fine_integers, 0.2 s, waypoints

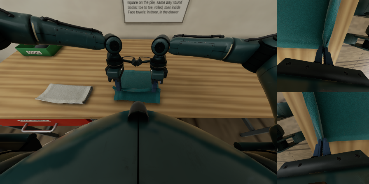R 387 -80 890, -24 1 -97, 97 -6 -24, 5. L 396 100 890, -25 2 -97, -96 8 25, 6. Base. Head 0 55. Camera 101 0 1271, 58 0 -82, 0 -100 0
38713,-8010,89029,-21547,-20241,2458,452,39605,10036,89014,20029,-21670,-2754,638,0,0,0,-11,9583

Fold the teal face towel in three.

41524,-8414,86897,-21004,-19716,3422,0,42404,10022,86882,19572,-21166,-3659,612,1,3,1,-3,9580
